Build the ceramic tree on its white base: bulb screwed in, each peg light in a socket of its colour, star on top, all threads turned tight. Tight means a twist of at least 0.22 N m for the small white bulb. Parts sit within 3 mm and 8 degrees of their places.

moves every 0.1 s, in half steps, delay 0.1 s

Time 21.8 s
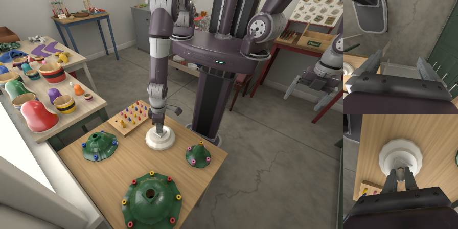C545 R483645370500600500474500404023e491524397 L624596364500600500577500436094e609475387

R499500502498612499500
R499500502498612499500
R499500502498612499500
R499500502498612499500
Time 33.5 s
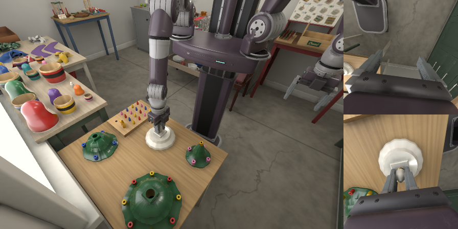C545 R483646370500600500566500575023e490524397 L624596364500600500577500436094e609476388

R499500502500506500500
R499500502500540500500
R499500502500578500500
R499500502500596500500
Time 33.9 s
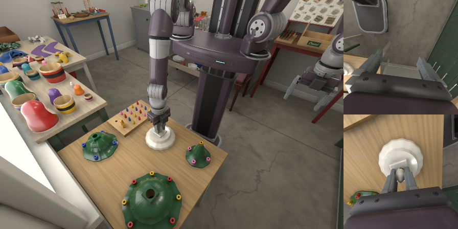C545 R483646370500600500585500553023e490525396 L624596364500600500577500436094e609476388

R499500502500598500500
R499500502498598499500
R499500502498598499500
R499500502501598498500
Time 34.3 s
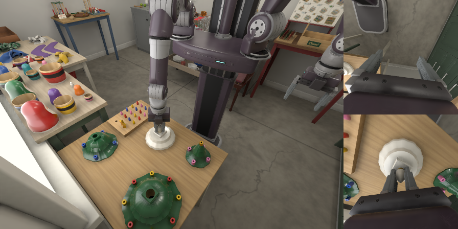C545 R483646370500600500598500482023e490525397 L624596364500600500577500436094e609476388

R499500502501594498500
R499500502498574499500
R499500502498550499500
R499500502498538499500
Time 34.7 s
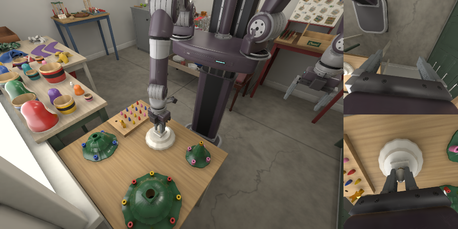C545 R483646370500600500575500433023e490525397 L624596364500600500577500436094e609476388

R499502502498538499500
R499502502498538499500
R499502502498536499500
R499502502498536499500
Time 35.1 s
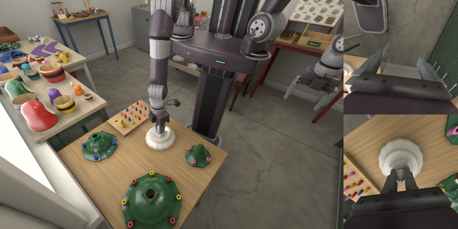C545 R483646370500600500553500415023e490525397 L624596364500600500577500436094e609476388

R499502502498536499500
R499502502498536499500
R499502502498536499500
R499502502498538499500
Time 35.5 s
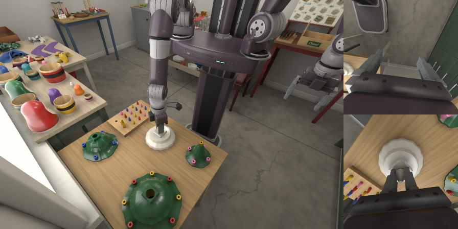C545 R483646370500600500528501404023e491525397 L624596364500600500577500436094e609476388

R499502502498538499500
R499502502498538499500
R499498502500498500500
hold
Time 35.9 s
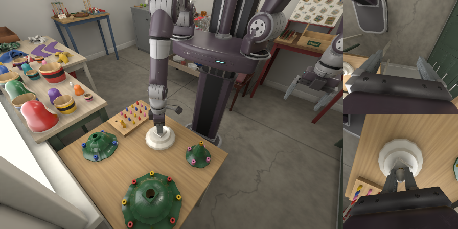C545 R483646370500600501507501400023e491525397 L624596364500600500577500436094e609476388

hold
hold
hold
R499500502500516500500
R499500502500530500500
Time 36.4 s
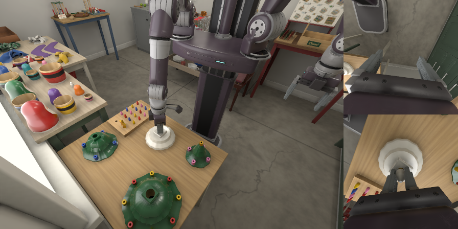C545 R483646370500600501510501401023e491525397 L624596364500600500577500436094e609476388

R499500502498524499500
hold
R499500502500504500500
hold
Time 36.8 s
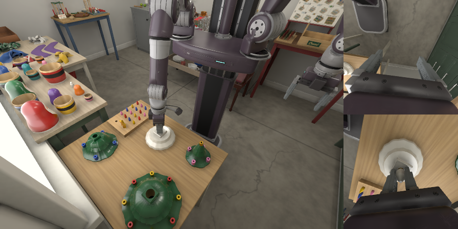C545 R483646370500600501501501400023e490525397 L624596364500600500577500436094e609476388

hold
R499500502500502500513
hold
hold
hold
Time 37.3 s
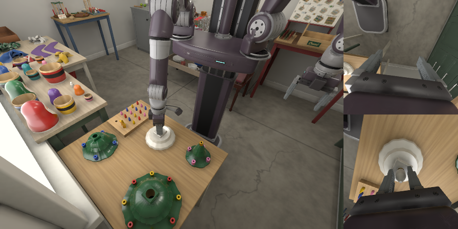C545 R483647370500600501500501400036e491525397 L624596364500600500577500436094e609476388

hold
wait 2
R499480502498500499500
R499460504
R498440506
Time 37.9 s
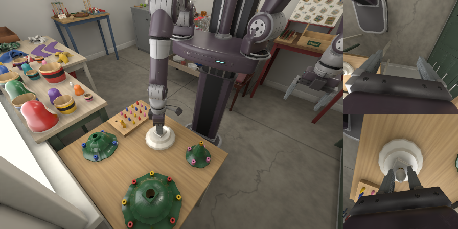C545 R483644369500600500500500400036e491521398 L624596364500600500577500436094e609476388

R495428511
R485424529500496500500
R473434550500490500486
R458468571500486500500
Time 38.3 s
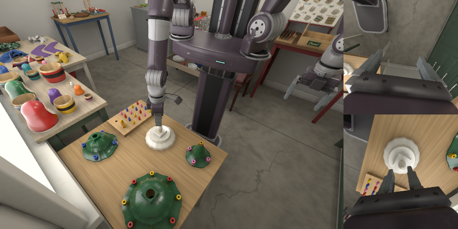C545 R481629373500600499502499400032e489507404 L624596364500600500577500436094e609476388

R450504585502486499500
R449524589502486499500
R450532585502484501500
R452534586501484502500
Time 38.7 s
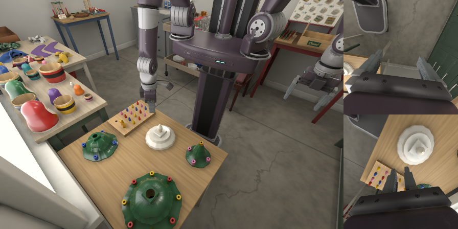C545 R472629388501600499511499401022e482505409 L624596364500600500577500436094e609476388

R451534588499484502500
R451534590500484500500
R451536590502484501500e428528533 Le499500502
R453538584500486500500e433534543 Le500500500
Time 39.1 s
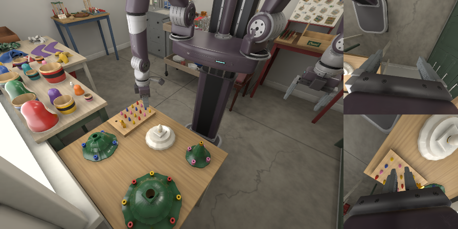C545 R461637409500600500525500403022e465511418 L624596364500600500577500436094e609476388

R457540577500486500500e447538553 Le501500498
R467534557500490500500
R479526536500494500500
R491516518
